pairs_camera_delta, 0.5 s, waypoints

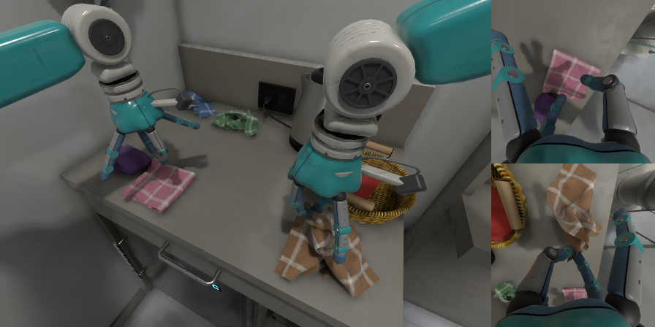R 102 70 357, -2 73 68, -96 17 -20, 0, tips 0 -6 123, 75 0 122, 0 8 123, -75 0 122. L -174 -20 460, 11 72 69, 67 46 -58, 35, tips 0 24 123, 97 0 108, 0 -24 124, -96 0 108. Base. Head 13 41. Camera 531, 0 -75 -66

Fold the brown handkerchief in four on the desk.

R: position x=-4 y=-49 z=-37 rotation rx=+2.3 ry=+8.8 rz=+11.4 thumb thumb_x=+0 thumb_y=+8 thumb_z=-5 index index_x=+0 index_y=+0 index_z=+0 middle middle_x=+0 middle_y=-13 middle_z=-8 ring ring_x=-1 ring_y=+0 ring_z=+0 | L: position x=+14 y=-2 z=-17 rotation rx=+5.0 ry=+13.0 rz=-3.8 grip=-8 thumb thumb_x=+0 thumb_y=-4 thumb_z=-2 index index_x=+0 index_y=+0 index_z=+0 middle middle_x=+0 middle_y=+5 middle_z=-2 ring ring_x=+0 ring_y=+0 ring_z=+0 | base forward=+0 left=+0 turn_left=+0.0 | head pan=+0.1 tilt=+0.1
